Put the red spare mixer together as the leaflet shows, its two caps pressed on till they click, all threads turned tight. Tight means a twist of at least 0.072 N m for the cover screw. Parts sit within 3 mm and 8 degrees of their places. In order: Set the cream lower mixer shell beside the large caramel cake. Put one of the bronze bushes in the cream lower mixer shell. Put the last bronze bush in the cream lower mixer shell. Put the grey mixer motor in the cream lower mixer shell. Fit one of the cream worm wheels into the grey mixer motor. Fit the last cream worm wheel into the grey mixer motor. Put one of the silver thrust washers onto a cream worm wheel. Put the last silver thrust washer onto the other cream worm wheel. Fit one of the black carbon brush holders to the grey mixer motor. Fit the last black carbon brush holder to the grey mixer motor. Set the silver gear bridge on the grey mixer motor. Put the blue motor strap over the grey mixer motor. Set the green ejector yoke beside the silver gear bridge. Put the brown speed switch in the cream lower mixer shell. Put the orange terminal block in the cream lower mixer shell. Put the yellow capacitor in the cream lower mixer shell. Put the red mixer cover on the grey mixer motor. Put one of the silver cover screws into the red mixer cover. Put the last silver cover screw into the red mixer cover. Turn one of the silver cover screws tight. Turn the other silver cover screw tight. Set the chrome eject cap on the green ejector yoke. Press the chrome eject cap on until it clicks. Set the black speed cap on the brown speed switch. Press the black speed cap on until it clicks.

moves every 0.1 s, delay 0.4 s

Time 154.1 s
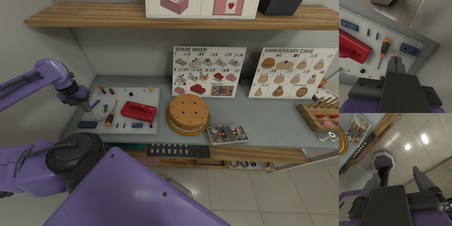C555 R606565254500600500586500448094e619549181 L404620339499600500402499480007e379556259 E531555

L572500504
L572501503
L572501501
L572500499500499499500
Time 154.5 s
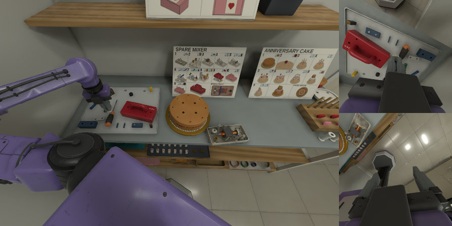C555 R606565254500600500586500448094e619549181 L425620340499600500402499480007e379555273 E531555

L572500496
L572499493e543544567
L572500490e552540562
L572499487501499500500
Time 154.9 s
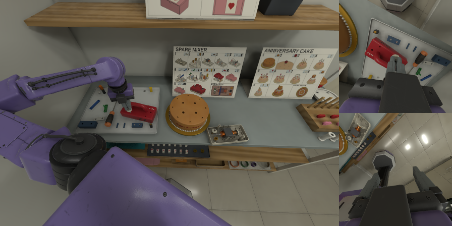C555 R606565254500600500586500448094e619549181 L452620341499600500402499480007e383561295 E531555

L571499485
L570499482
L570500480e569513536
L569500479e572511529
